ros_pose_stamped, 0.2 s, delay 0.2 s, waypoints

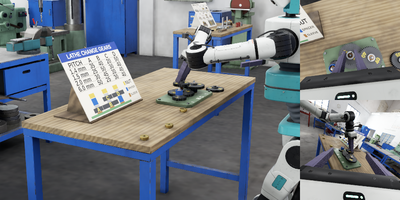R 366 -179 1035, 56 82 -7, 81 -54 22, 128. L 557 37 954, 44 -6 -89, -12 -99 1, 31. Base. Camera -395 2007 1441, 48 -84 -26, -87 -50 0
right_pose: {position: {x: 0.3664, y: -0.1788, z: 1.0355}, orientation: {x: -0.605, y: -0.410, z: -0.635, w: 0.249}}
right_gripper: {position: 0.1280}
left_pose: {position: {x: 0.5567, y: 0.0371, z: 0.9537}, orientation: {x: 0.971, y: -0.060, z: 0.230, w: 0.018}}
left_gripper: {position: 0.0312}
base: {forward: 0.0000, left: 0.0000, turn_left: 0.000}

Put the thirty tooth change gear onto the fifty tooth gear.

right_pose: {position: {x: 0.3663, y: -0.1780, z: 1.0355}, orientation: {x: -0.606, y: -0.410, z: -0.635, w: 0.248}}
left_pose: {position: {x: 0.5564, y: 0.0367, z: 0.9476}, orientation: {x: 0.968, y: -0.100, z: 0.230, w: 0.022}}
left_gripper: {position: 0.0000}
base: {forward: -0.0005, left: 0.0000, turn_left: 0.000}
